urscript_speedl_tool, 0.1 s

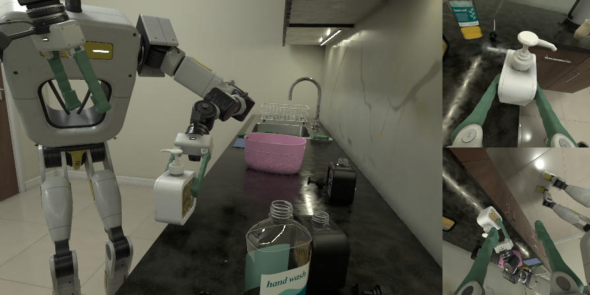R -284 73 630, 20 94 29, -85 2 52, 87. L -91 273 670, -17 59 -79, -98 0 20, 62. Camera 366, 1 24 97, 100 -3 0

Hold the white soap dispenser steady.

speedl(in_tool([0.002, -0.043, 0.042, 0.16, 0.34, 1.58]), a=5) # right
rq_move(82) # right
speedl(in_tool([0.043, 0.180, 0.066, 0.04, -0.06, 0.00]), a=5) # left
rq_move(148) # left
